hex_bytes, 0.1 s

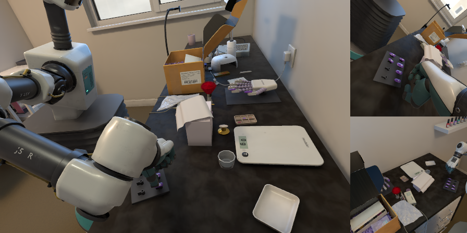R -101 366 301, 6 100 -1, 0 1 100, 5, tips 18 33 106, 18 62 108, 6 43 74, -10 40 66, -22 39 59. Base. Camera 1195, -9 55 83, 99 16 0

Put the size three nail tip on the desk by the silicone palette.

81B8508317E481878DF39800800800800800800800800800800800800800800800800800800
